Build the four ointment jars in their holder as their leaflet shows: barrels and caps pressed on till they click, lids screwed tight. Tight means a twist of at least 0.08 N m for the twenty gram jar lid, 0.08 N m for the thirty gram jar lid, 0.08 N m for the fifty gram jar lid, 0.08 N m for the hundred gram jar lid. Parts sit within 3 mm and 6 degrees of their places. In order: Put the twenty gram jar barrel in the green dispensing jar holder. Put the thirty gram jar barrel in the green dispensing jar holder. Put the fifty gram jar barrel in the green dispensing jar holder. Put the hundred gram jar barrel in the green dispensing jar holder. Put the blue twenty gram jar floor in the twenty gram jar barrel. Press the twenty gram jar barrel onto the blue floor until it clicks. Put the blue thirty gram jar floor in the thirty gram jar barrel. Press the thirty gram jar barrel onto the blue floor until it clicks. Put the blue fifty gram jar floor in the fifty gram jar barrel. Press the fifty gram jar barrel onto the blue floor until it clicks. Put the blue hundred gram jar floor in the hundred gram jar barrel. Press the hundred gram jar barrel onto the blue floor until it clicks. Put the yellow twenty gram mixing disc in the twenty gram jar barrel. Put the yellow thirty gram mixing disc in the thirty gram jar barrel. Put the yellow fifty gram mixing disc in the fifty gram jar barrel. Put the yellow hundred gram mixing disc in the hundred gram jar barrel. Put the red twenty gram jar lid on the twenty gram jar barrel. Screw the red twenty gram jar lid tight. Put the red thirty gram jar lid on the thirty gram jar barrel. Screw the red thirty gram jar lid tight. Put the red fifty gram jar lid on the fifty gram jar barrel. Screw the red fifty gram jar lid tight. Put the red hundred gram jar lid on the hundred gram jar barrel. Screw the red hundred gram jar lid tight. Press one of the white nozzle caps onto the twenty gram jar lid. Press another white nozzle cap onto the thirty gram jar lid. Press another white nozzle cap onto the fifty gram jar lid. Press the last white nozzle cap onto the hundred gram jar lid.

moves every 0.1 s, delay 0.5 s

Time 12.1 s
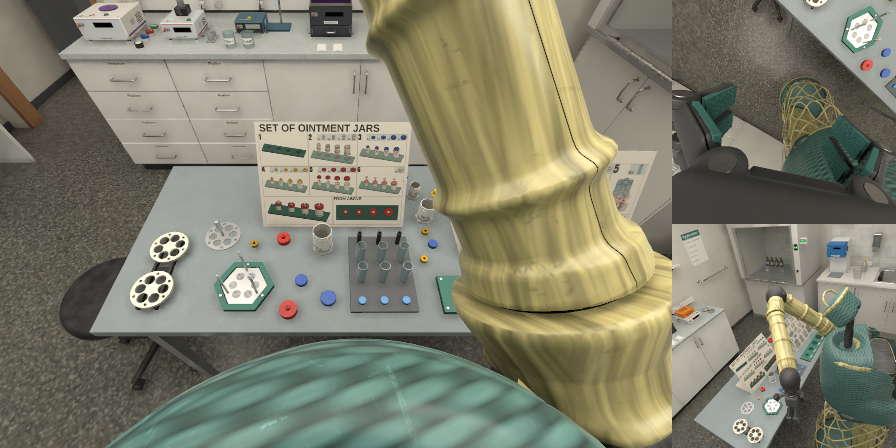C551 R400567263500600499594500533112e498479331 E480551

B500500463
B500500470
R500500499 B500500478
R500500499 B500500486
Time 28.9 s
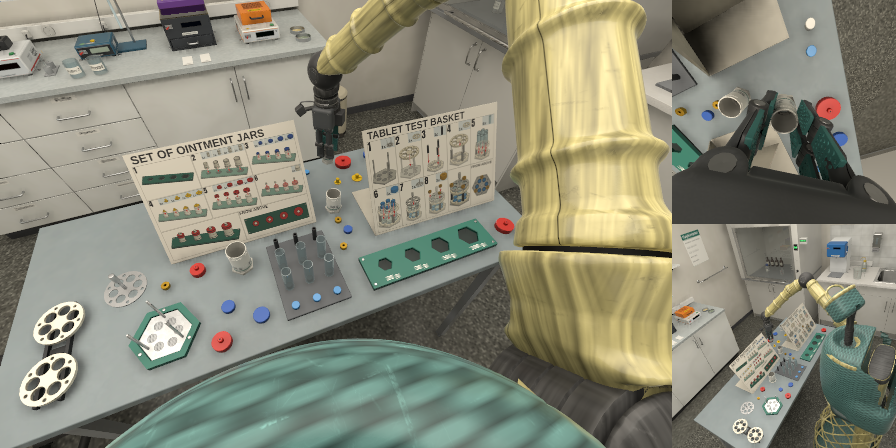C551 R495633431499600501523499597029e559499363 E480551

R517507449499482500500
R518510450499482499500e520493488
R520513452499483499500
R522515453499483500500
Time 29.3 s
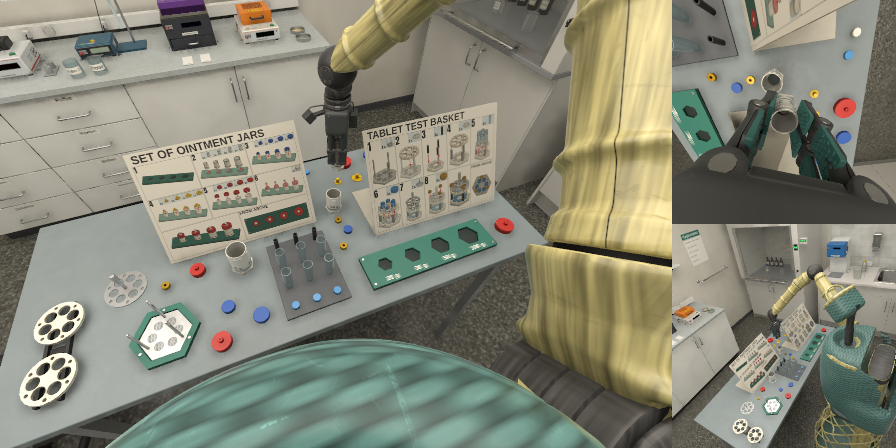C551 R501628413500600501501499600029e571489353 E480551

R523517454499483500500
R523518456499484500500e510497494
R523521457499485500500e506499497
R523524460500485499500e498500501
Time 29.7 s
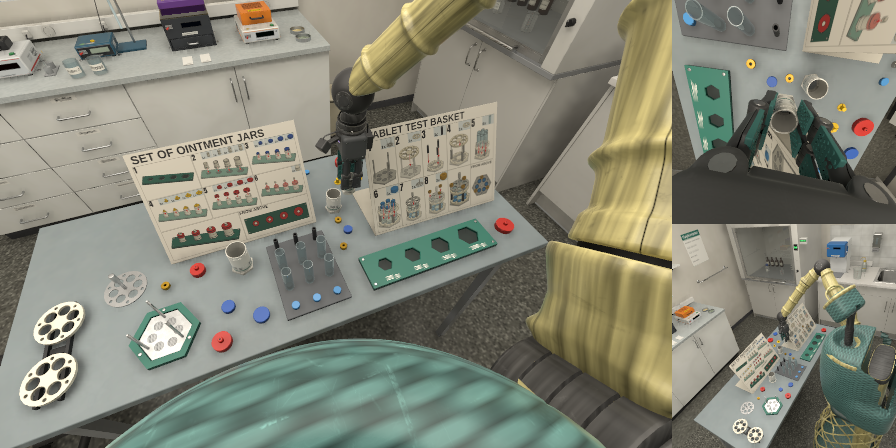C551 R510632388500600501470499596029e579485347 E480551

R521526465500487499500e488501506
R517527471499489500500e482504510
R512525479499491500500e481507512
R508520486500494500500e485509512
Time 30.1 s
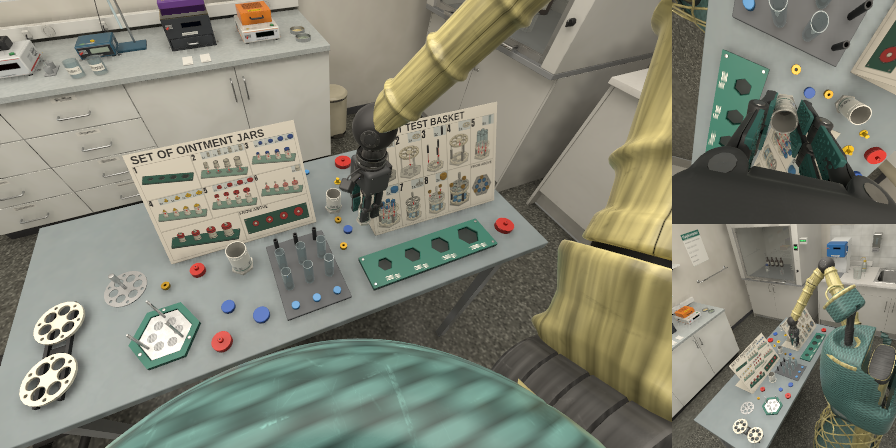C551 R520641369499600500448499585029e583483344 E480551

R504513493500497500500e491508510
R502508497500499500500e496506506
Re498503502
hold
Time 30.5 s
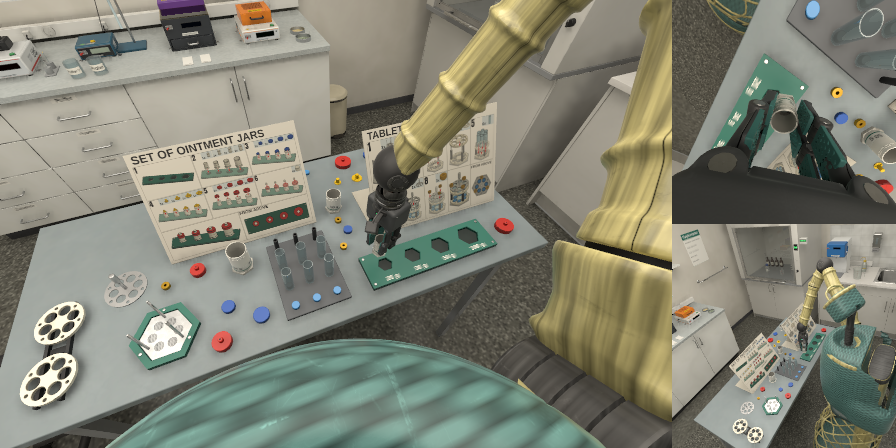C551 R527651357499600500434500575029e577485348 E480551

hold
hold
R502502503
R504504506
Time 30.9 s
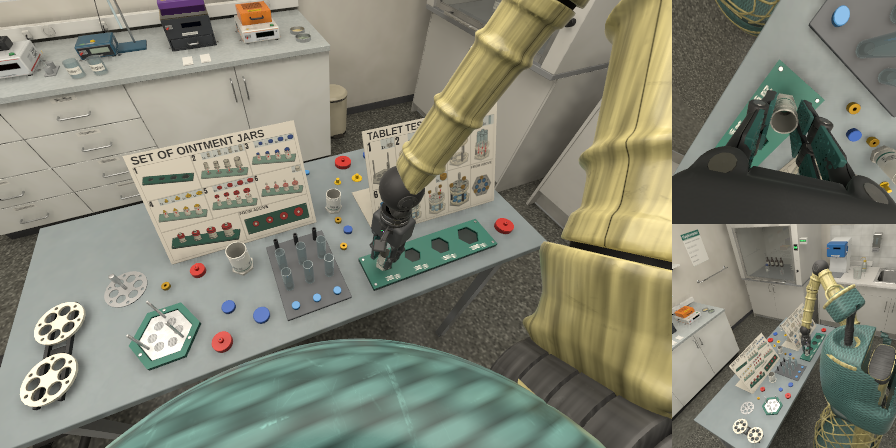C551 R529657354499600500431500573029e574487351 E480551

R505506508
R504508508
R503510505
R501511502
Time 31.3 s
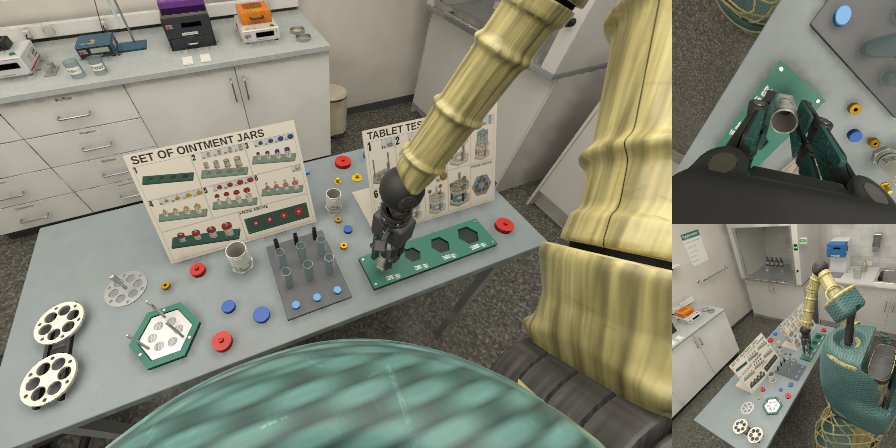C551 R529657354499600500431500573029e574487351 E480551

R500511501
R500511500
R500511500
R500510500
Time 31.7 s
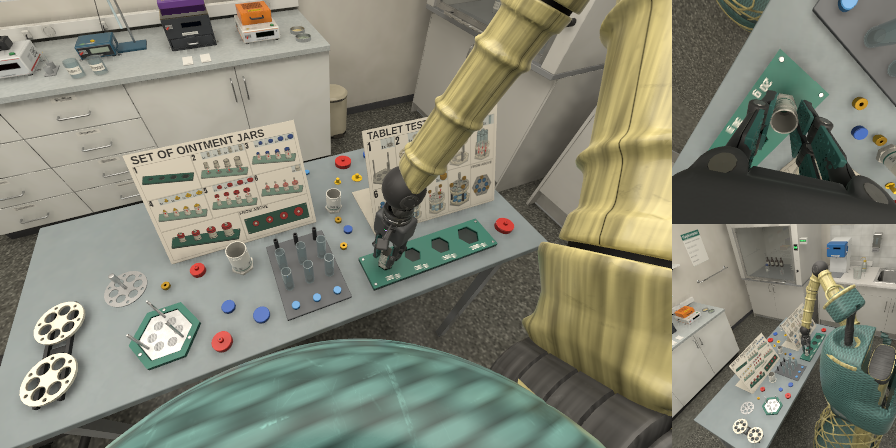C551 R531660357499600500431500573029e574490354 E480551

R500509500
hold
hold
R500504500
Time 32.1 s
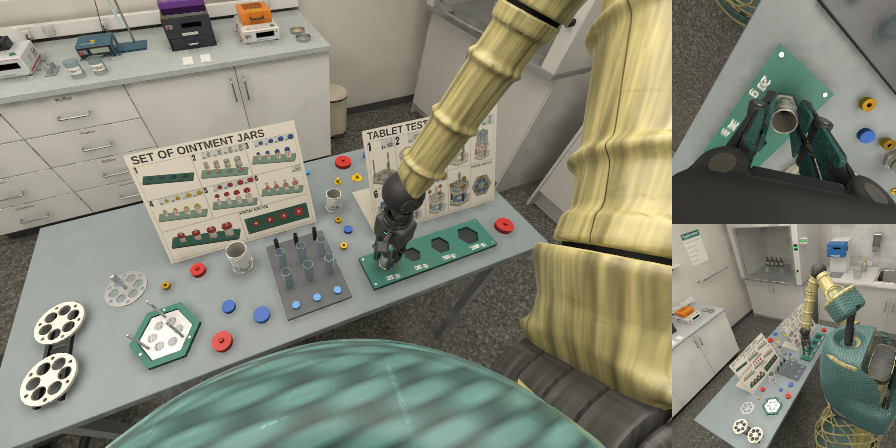C551 R532664358499600500431499573029e574494356 E480551

R500499500
R500498500
hold
hold
R500499500500500499519
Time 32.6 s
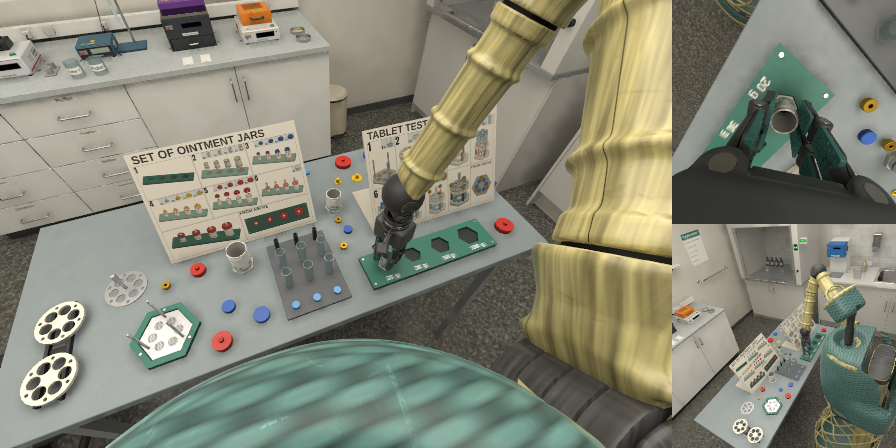C550 R532664358499600500431499573029e574493356 E480551

hold
R499500500
hold
hold
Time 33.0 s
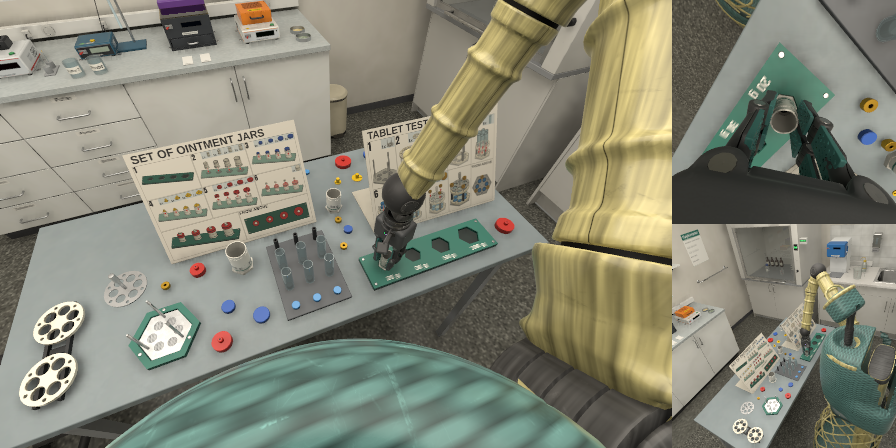C551 R532664358499600500431500573029e574493356 E480551

hold
hold
hold
R500497500
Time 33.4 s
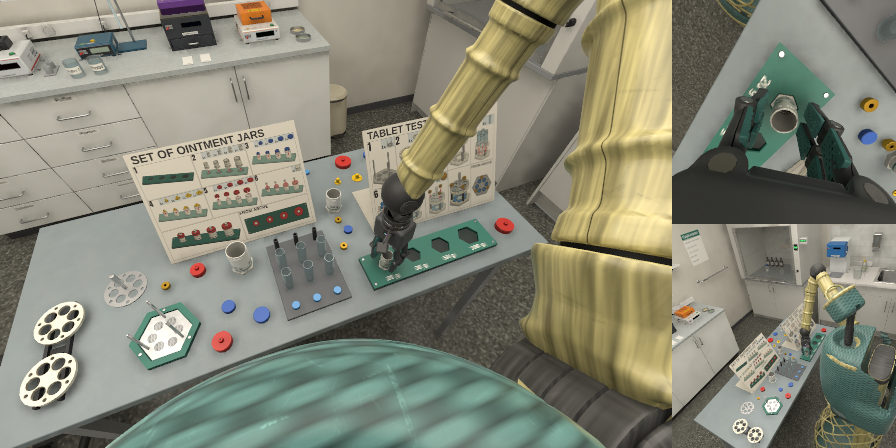C551 R532664358500600500431500573048e573493356 E480551

R500493500e505495495
R500485501500501500500e505487489
R501478504
R501470509500502500500e518479477
R502463514500503500500e536483472
R504460521500504500500e546488471
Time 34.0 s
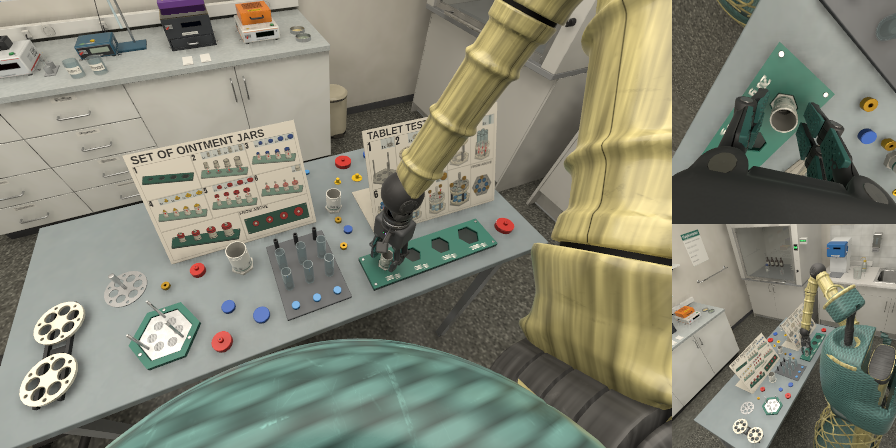C551 R532661358500600500431500573048e574492355 E480551

R505460527500505500500e546493473
R505460532500505500500e540497476
R505461535500505499500e533499480
R505462536500506499500
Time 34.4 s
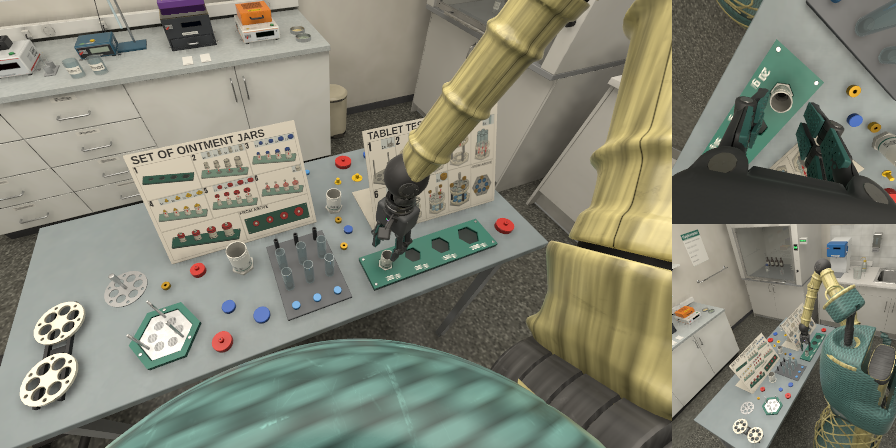C551 R533649362500600500434500575048e583483345 E480551

R505463537500506500503
R507465539500506500500
R507466541500507499504
R506467542500507499500
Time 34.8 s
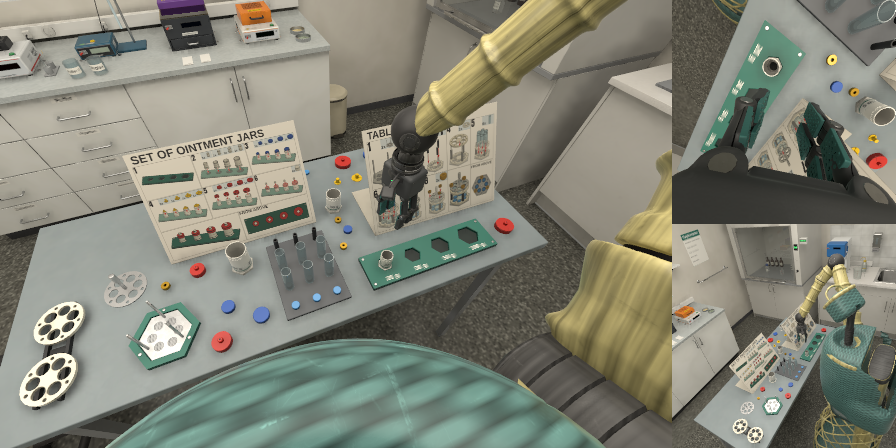C551 R535631375500600500439499580048e600481334 E480551

R505469542500506500500e502503502
R505472543500506500500e500505506
R506475545501507499500e494505510
R506480548501507499500
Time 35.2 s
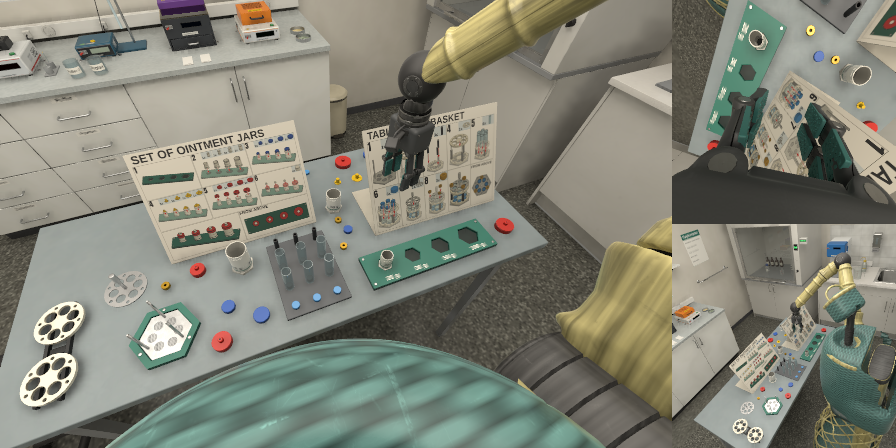C551 R538615392500600500448500585052e606481329 E480551

R504485549501506500500
R505493550500506500500
R506500551500507500500
R506508550501507499500
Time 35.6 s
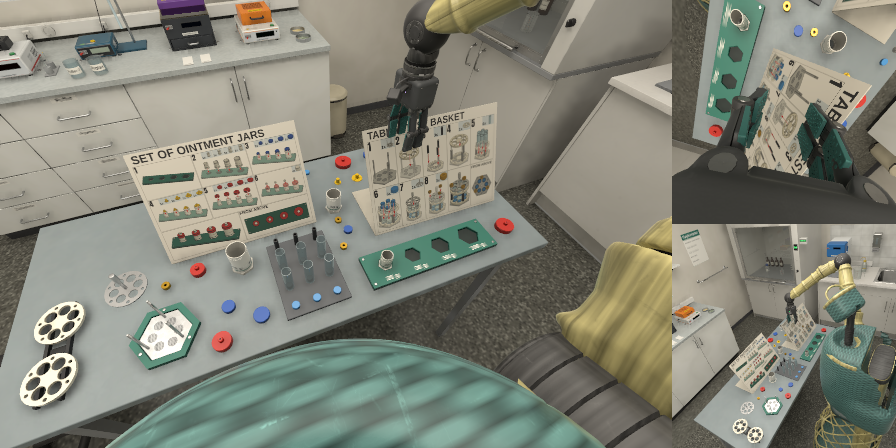C551 R541603411500600500456500590052e606483331 E480551

R506515548501507499500
R506523544501506500500
R508529541502506500500e487529528
R510535538502506500500e488531527
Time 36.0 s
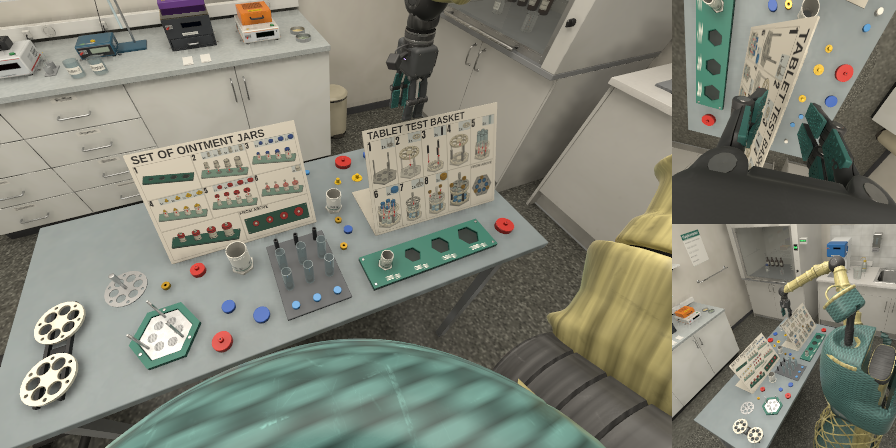C551 R544599436500600499467501594052e600489341 E480551

R510539534501506500500e487533526
R509542531501506499500e487534525
R508543528502506499500
R508544525502505500500
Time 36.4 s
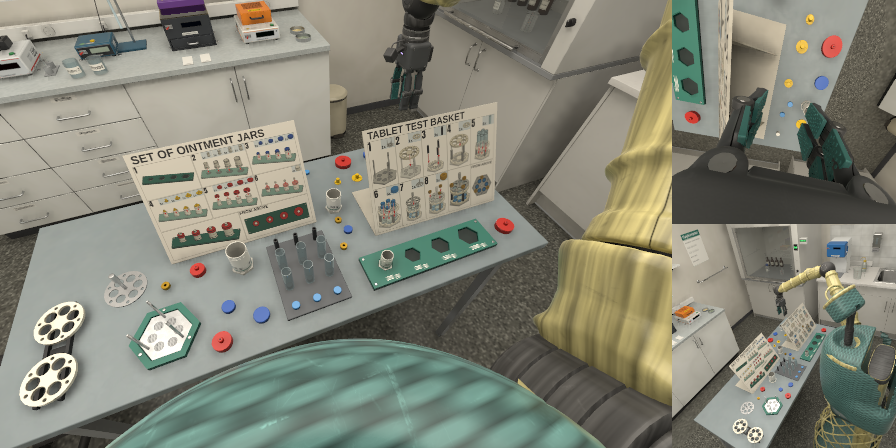C551 R547608453500600499475501597052e592500354 E480551

R509545523501505500500
R508545519501505500500
R505542515501504500500
R503534509501503500500
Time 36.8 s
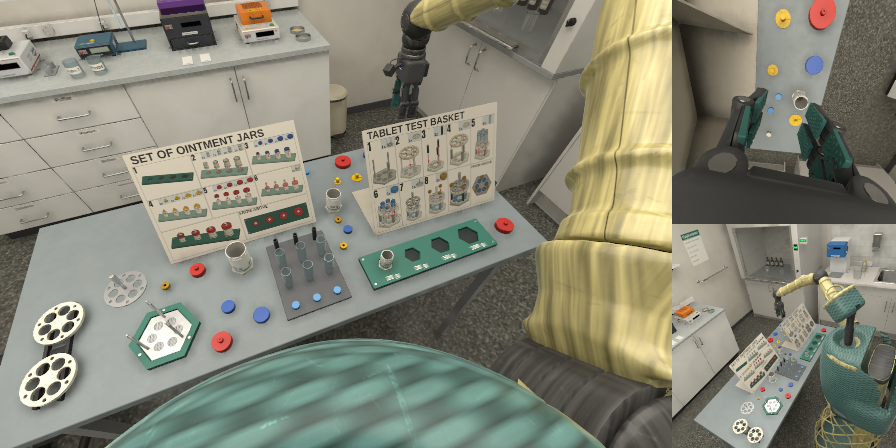C551 R551628469500600499485501599052e586515366 E480551

R502525505
R500515502
R499508500
hold
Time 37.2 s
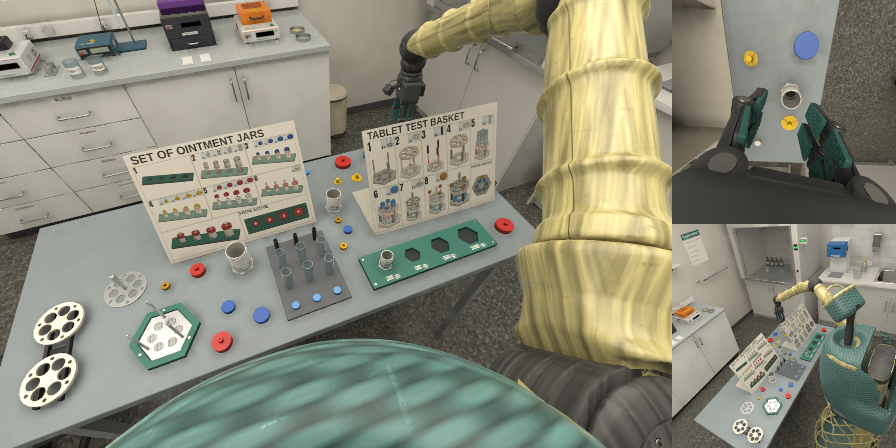C551 R554645477500600499491501600052e581531374 E480551

hold
R500499499
hold
hold
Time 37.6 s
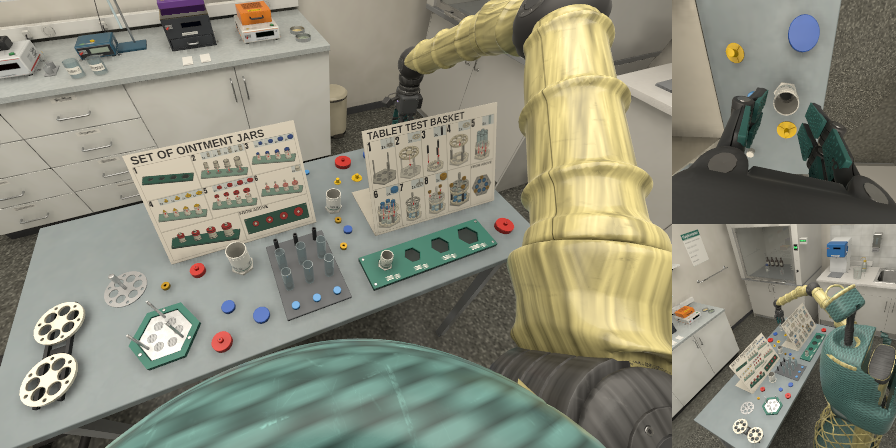C551 R555653478500600499492500600052e579537376 E480551

hold
hold
R500498499
hold
R499499499
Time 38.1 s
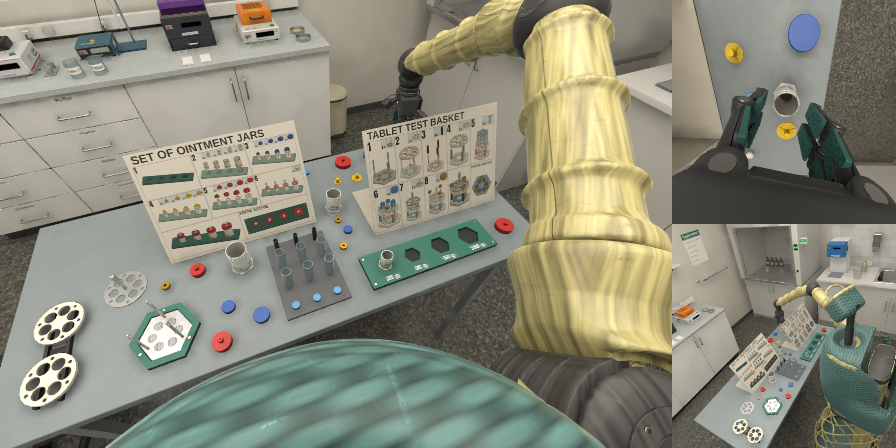C551 R555653478500600500492500600052e579537376 E480551

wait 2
R499502500
R497506500
R496511500
R497515500
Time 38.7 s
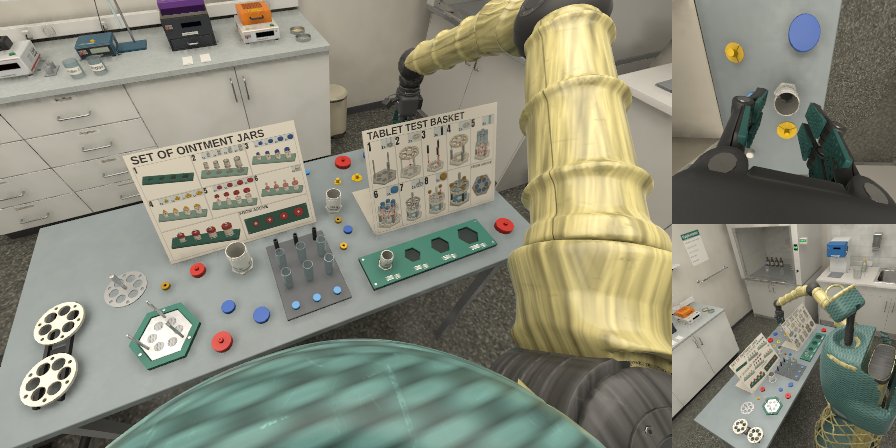C551 R555653478500600500492500600052e579536376 E480551

R498516500
R499515500
R499511499
R499507499
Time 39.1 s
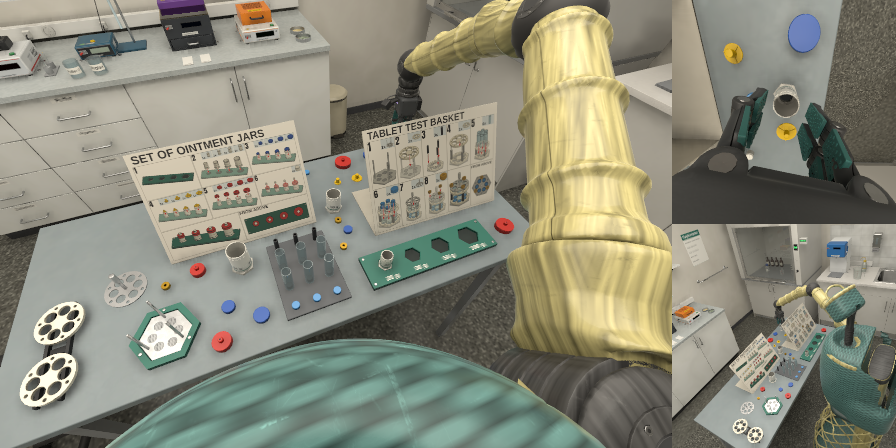C551 R554656478500600500492500600052e578538377 E480551

hold
R500500499
R500499500501501500460
R500499500500501500460
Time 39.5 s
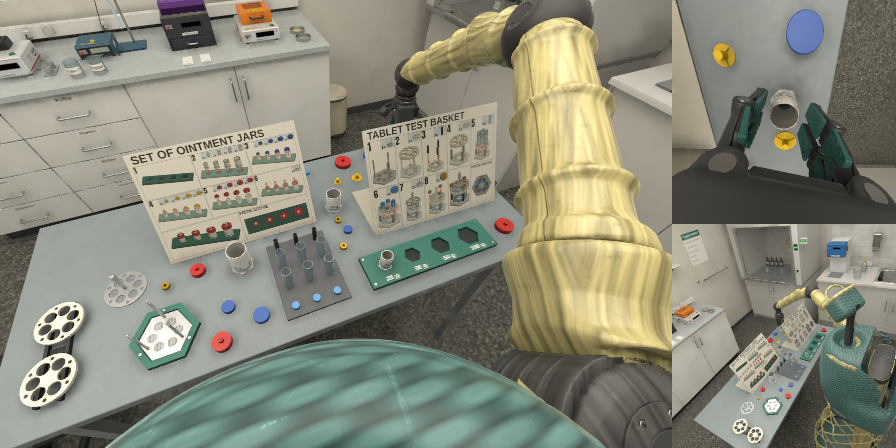C551 R554662478500600500492500600052e577543378 E480551

R500499499500500499460
R499500499500500499464
R499500499500500500500
hold
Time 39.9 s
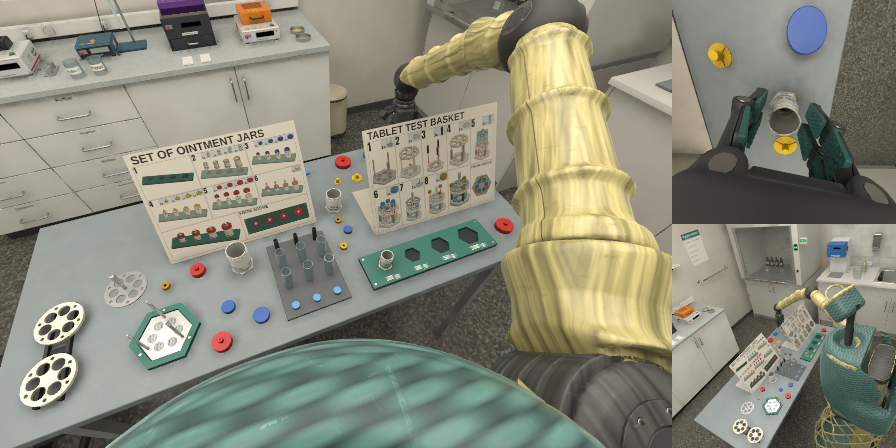C551 R554663478500600500493500600051e577543378 E480551

hold
hold
hold
R500497500
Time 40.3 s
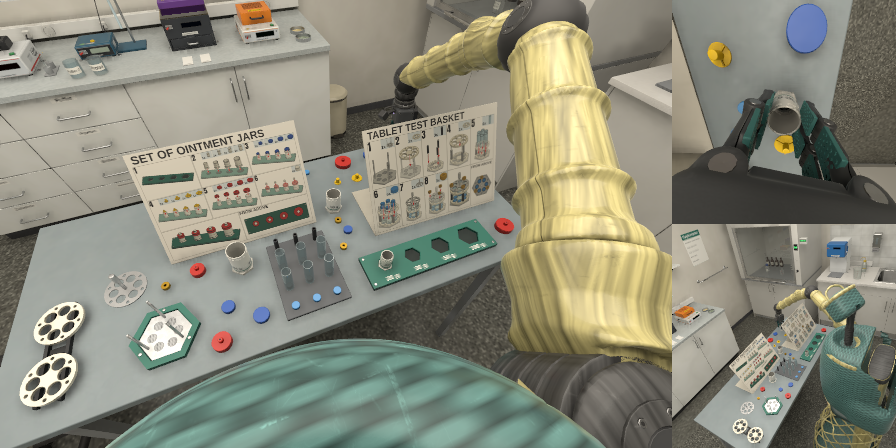C551 R554663478501600500493500600035e577543378 E480551

R499492499
R499483497500499500500
R499474495500498500500e508483494
R498464491500497500500e512475490
R497456487500497500500
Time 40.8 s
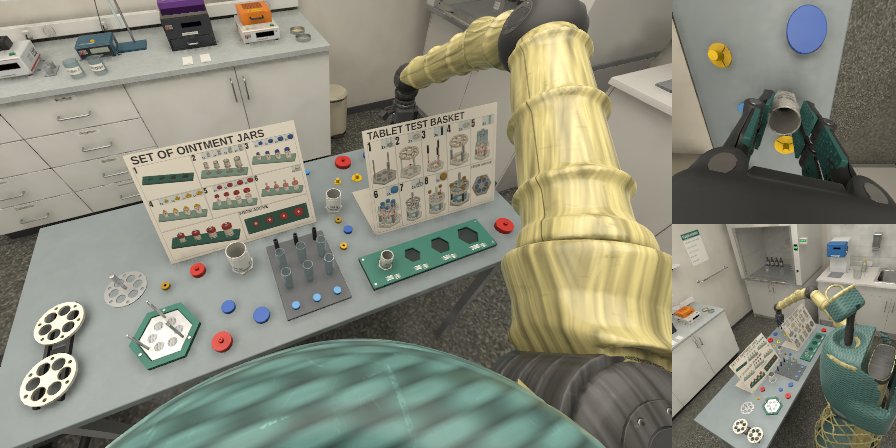C551 R554663478500600500493500600035e577542378 E480551

R496452483500496500500
R496450480499495500500
R496450477499495500500
R496450476499494500500
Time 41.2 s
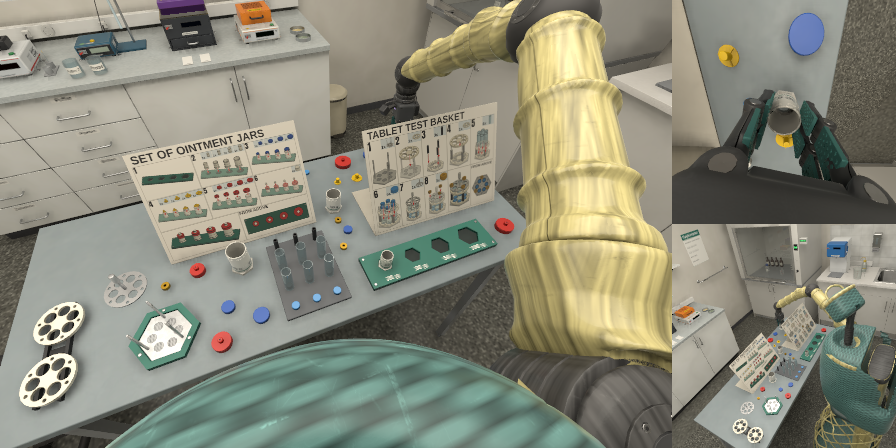C551 R554655477500600500491500600035e580534375 E480551

R496451475499494499500e515467477
R496452473499494499500
R495453471499494500500
R495454469499494500500
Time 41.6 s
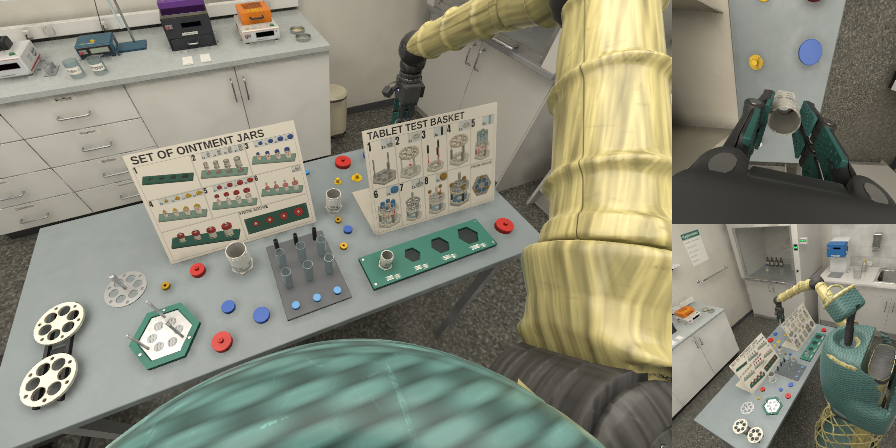C551 R552631468500600501483499599035e586517367 E480551

R496458466499494500500
R497462463499494500500
R498470459498494500500
R499478455498493500500e522482470
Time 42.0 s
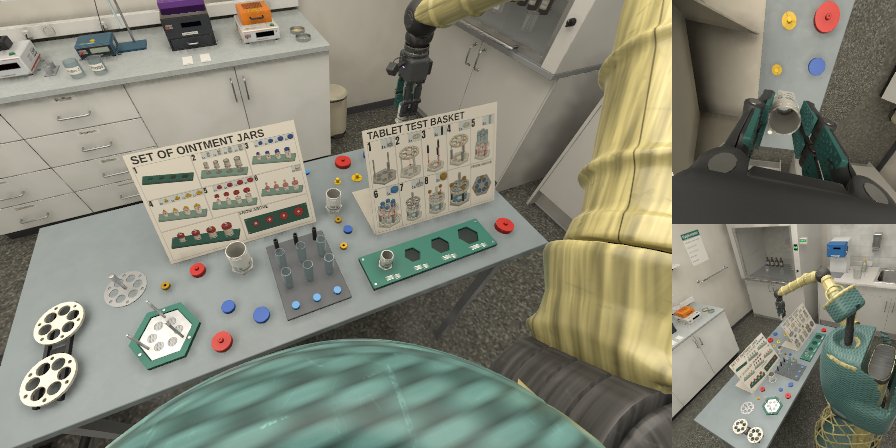C551 R550613458500600501475499597035e593502355 E480551

R499491452499493500500e524486471
R500502450499494500500e522489473
R500513450499494500500e520493477
R500522451499494500500e518497482
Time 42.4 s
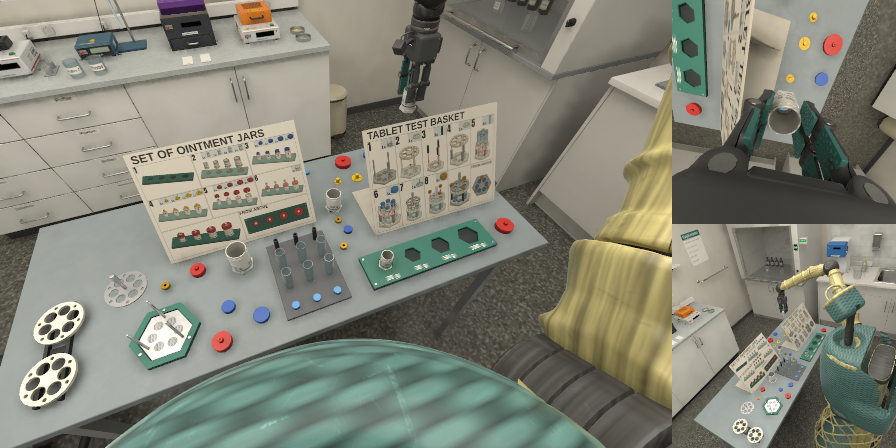C551 R549595443500600502467499594035e601489341 E480551

R500528454499493500500e516500486
R500532457499493500500e513502490
R500534458499494500500e510503494
R500535459500494500500e507503496
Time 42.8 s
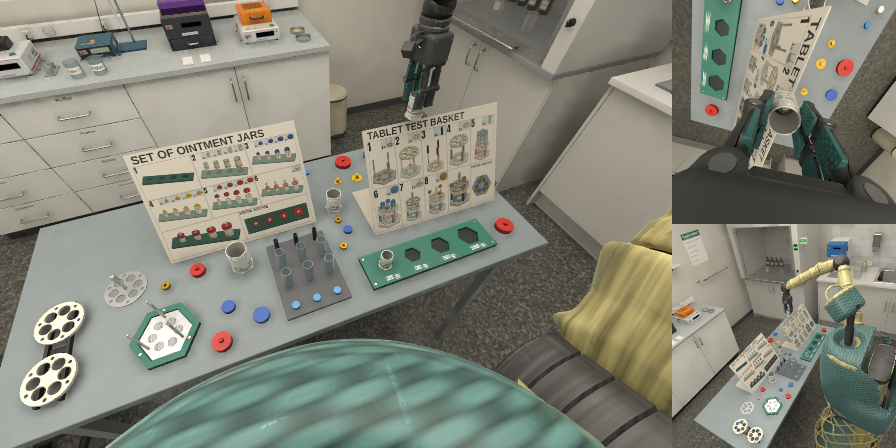C551 R549594419500600501457499590035e611484329 E480551

R499537460500494500500e504503500
R499537461500494500500e501503503
R500538462499494500500e498503506
R500539463499495500500e494504510
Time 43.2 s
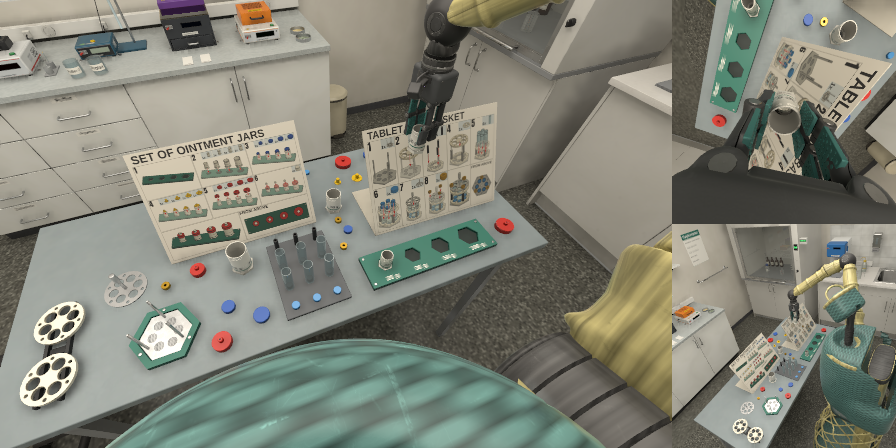C551 R549608400500600500448500585035e616484324 E480551

R499540465500495500500e489504514
R499541467500495500500e485505518
R500540471500495500500e482507522
R500538476500496500500e480508525
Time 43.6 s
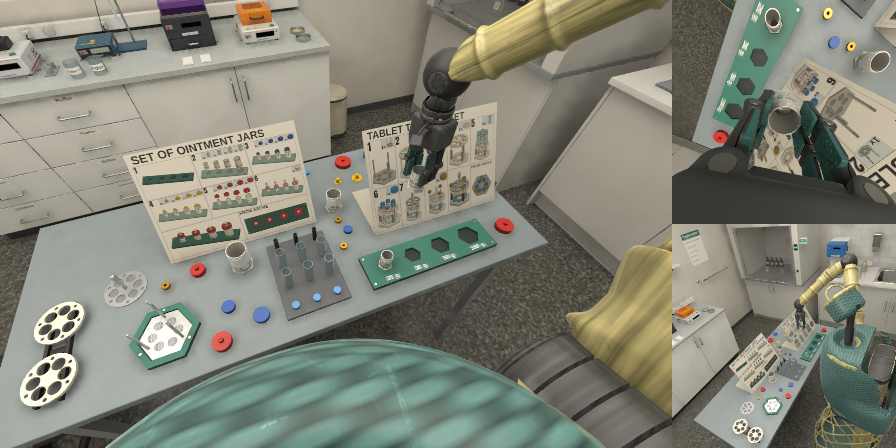C551 R549623385500600501441499581035e617486325 E480551

R500532483500497500500
R500525489
R499516494500499501500
R500508497
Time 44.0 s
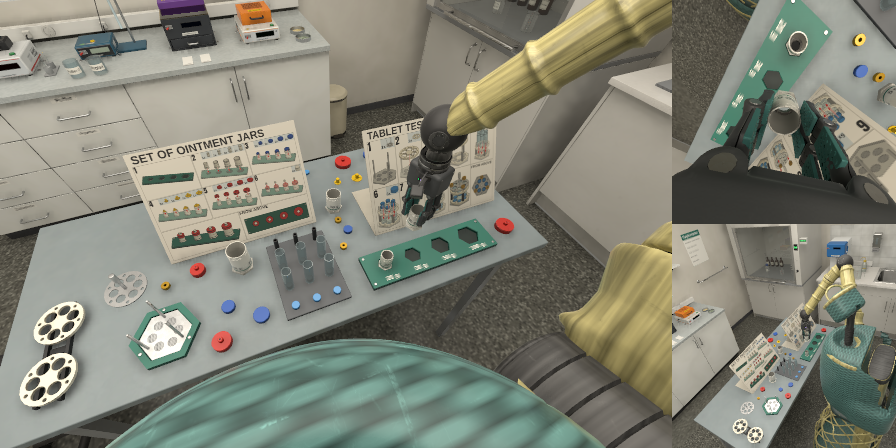C551 R549641370500600500435500576035e610488334 E480551

R501503499
hold
hold
R499499500
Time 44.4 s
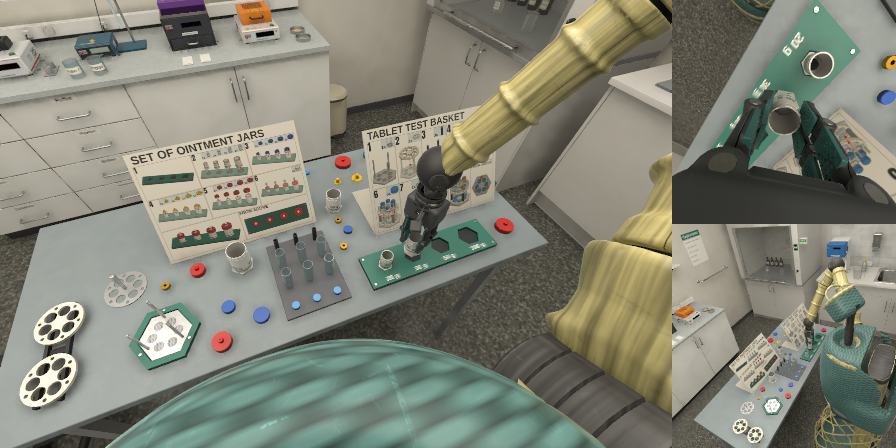C551 R549654363500600500432500573035e603492342 E480551

hold
R502501502
R504503505
R505506505
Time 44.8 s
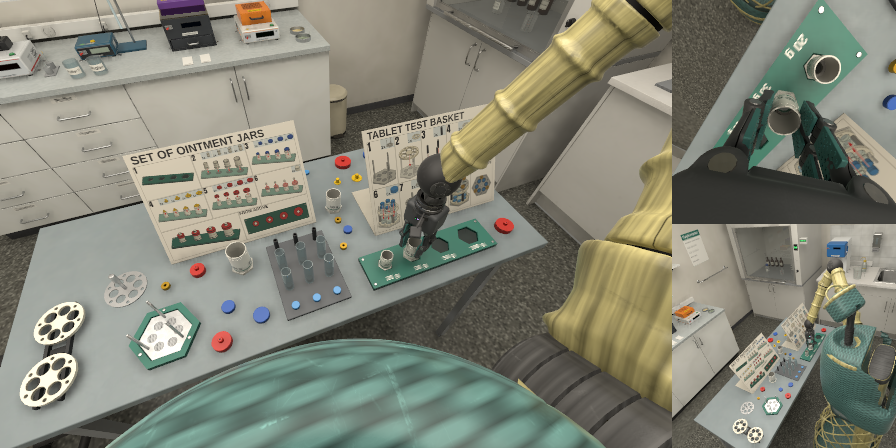C551 R549656363500600500432500573035e603492343 E480551

R505508505
R503510503e500508506
R501510501e498509508
R500510500e497508508
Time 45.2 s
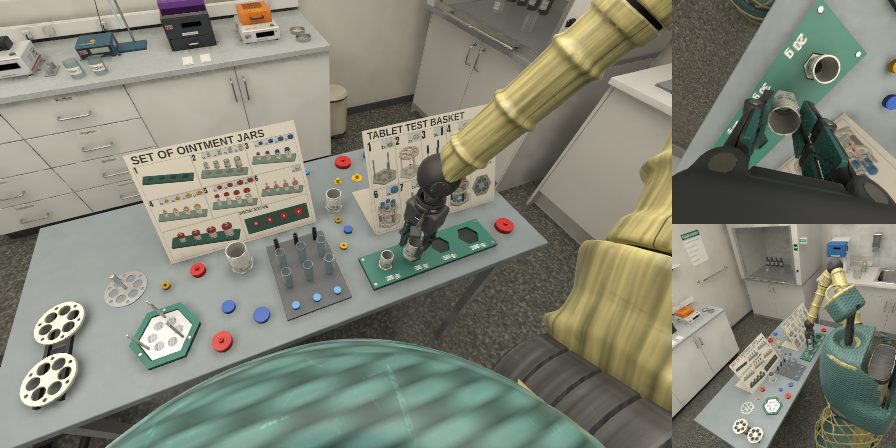C551 R550656364500600500432500573035e603493343 E480551

R499511500e496508509
R500512500e496509508
R500510500500499500500e498508506
Re499508506
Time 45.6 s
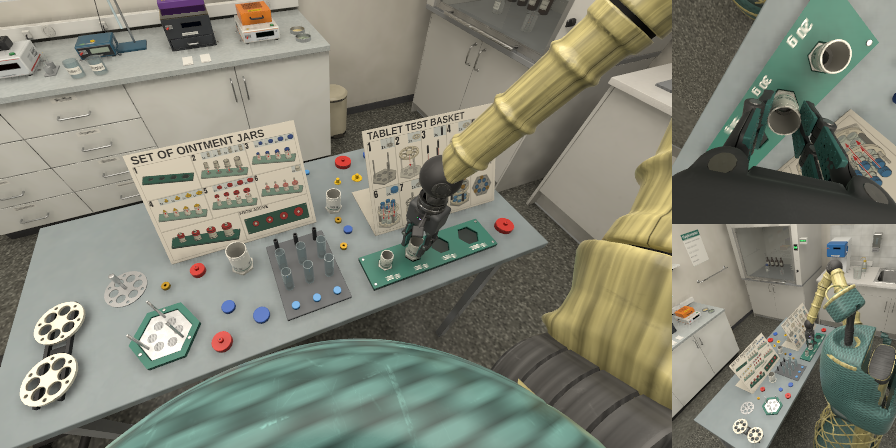C551 R551661365500600500432500573035e603496346 E480551

hold
hold
hold
R500503500
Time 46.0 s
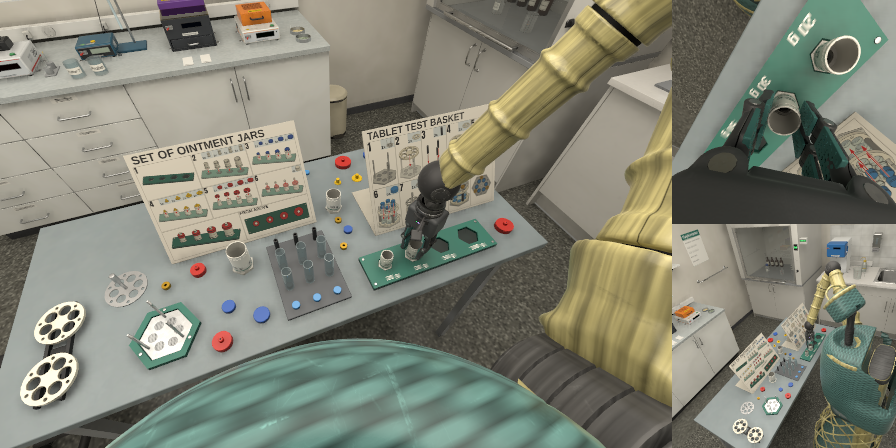C550 R552662366500600501432499573035e603497348 E480551

R500498500
R500497500
hold
hold
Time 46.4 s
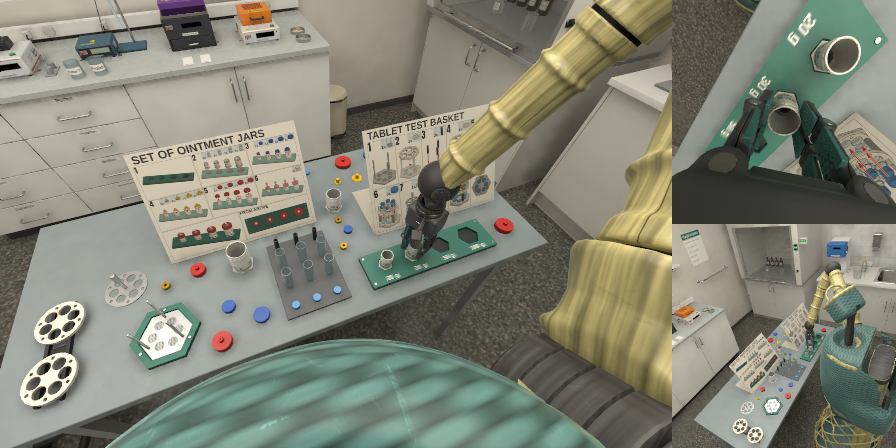C550 R552662366500600501431499573035e603497348 E480551

R500498500500500499519
R500499500
hold
hold
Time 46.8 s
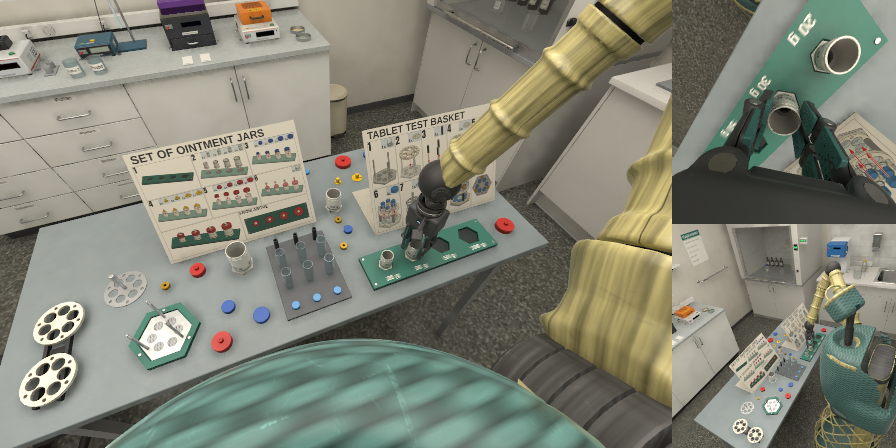C551 R551662365500600500431499573035e603497347 E480551

hold
hold
hold
hold
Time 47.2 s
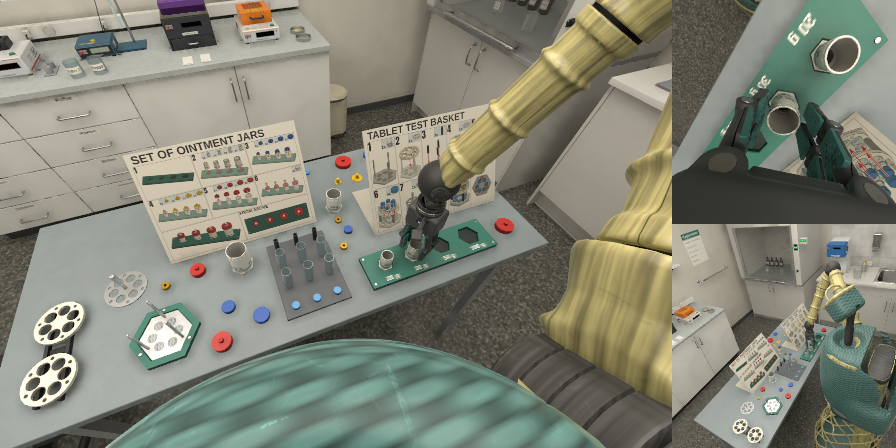C551 R552662365500600500431500573054e602497347 E480551

R499497499
R499494500
R498489500e506494491
R497483501e508491488
R493478504
R487476506500499500500
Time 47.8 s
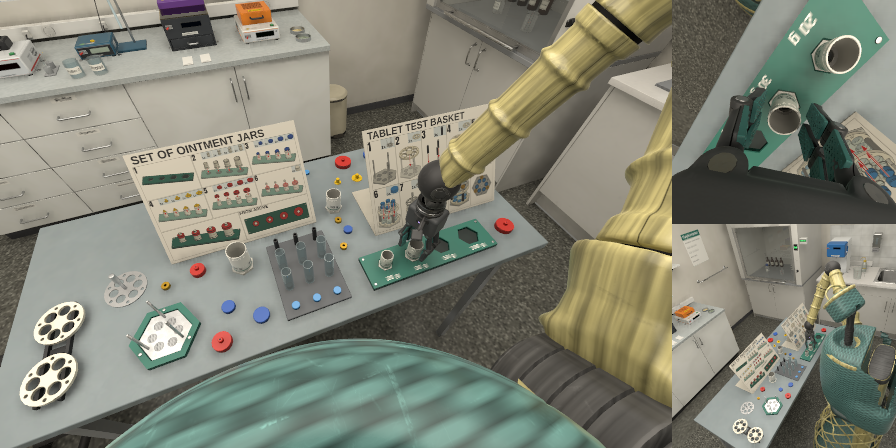C551 R552662365500600500431500573054e602496347 E480551

R478476511
R471476515500499500503e495494497
R465478518500498500500
R462480520500498500500
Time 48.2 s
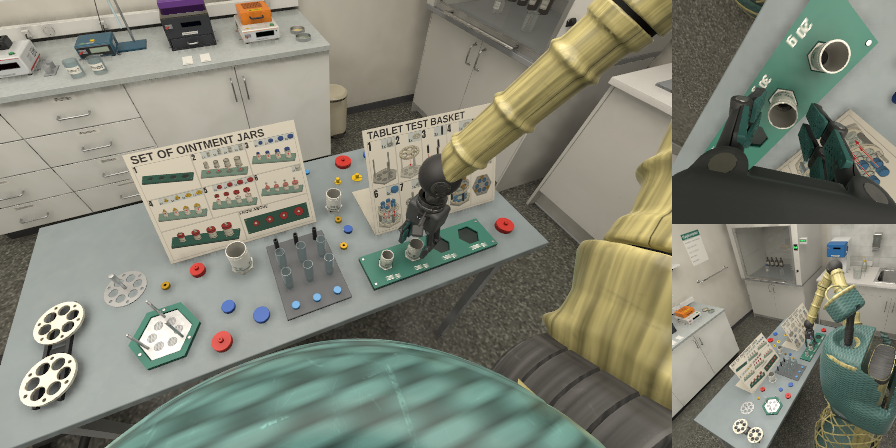C551 R550655366500600500431500573054e604492342 E480551

R459483522500498500500
R458485522500498500503
R457487523500498501500e479505515
R458489524500497501500e479508516
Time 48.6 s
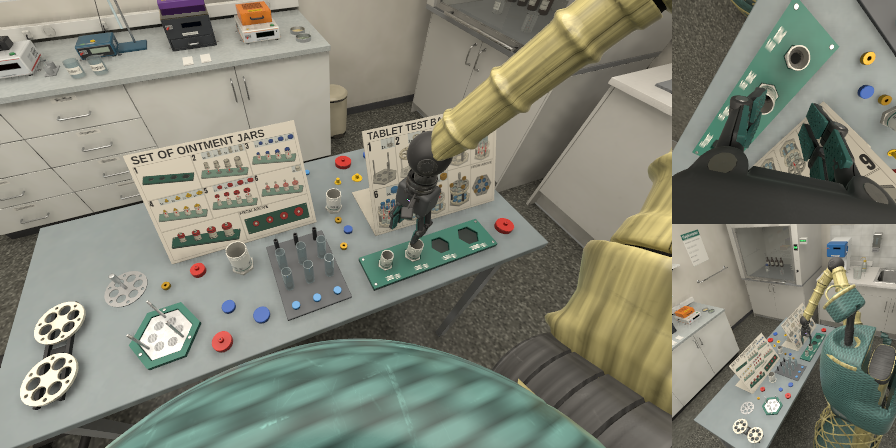C551 R538644372500600501430500571057e601488341 E480551

R459491526e476508516
R460493527500498500500e475509517
R464498529500498500500
R470503530501498501500
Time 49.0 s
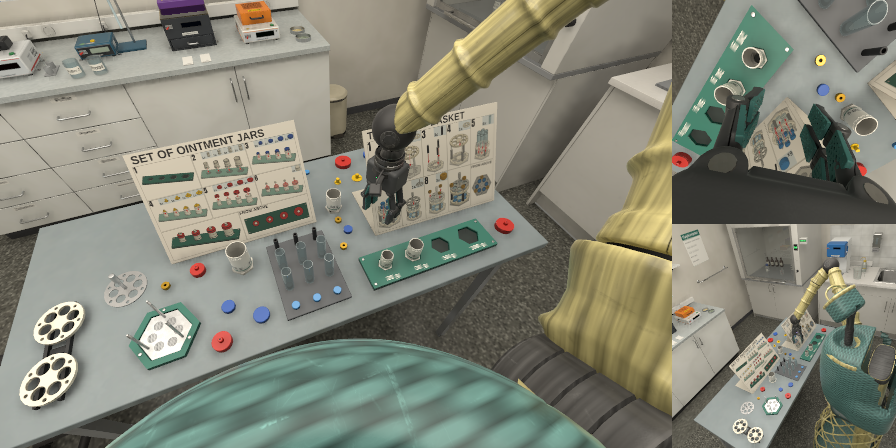C551 R520637382501600500428500569060e590489347 E480551

R479511531501498501500
R487518529
R494525525501499501500
R500528519501498501500
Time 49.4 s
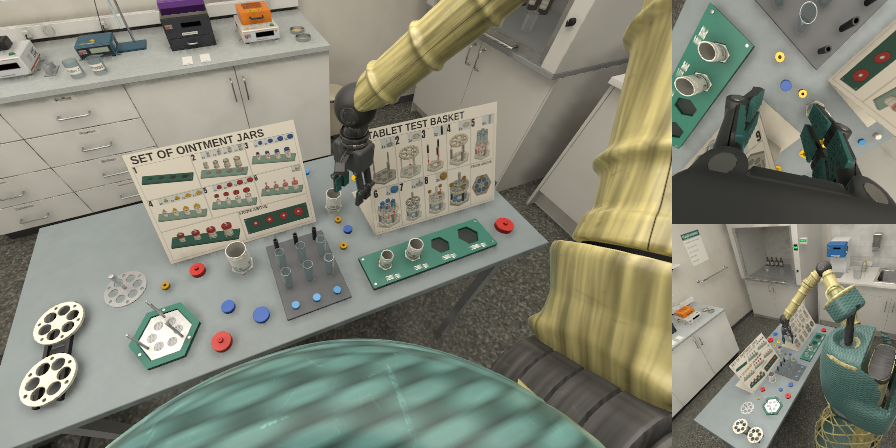C551 R504634393501600500425501567060e579493354 E480551

R503525512
R504520507e498515509
R502513503
R501507501
